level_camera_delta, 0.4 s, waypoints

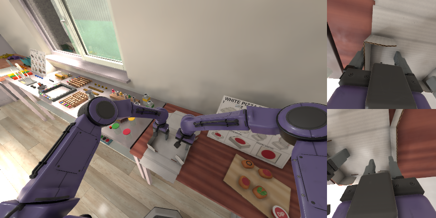R 116 605 338, -3 100 2, 89 3 -46, 41. L -16 653 443, 1 100 0, 87 0 -49, 80. Base. Camera 667, 0 67 74, 100 0 0

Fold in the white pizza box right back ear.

R568496561515500497536 L500513500501500503501 B500500500
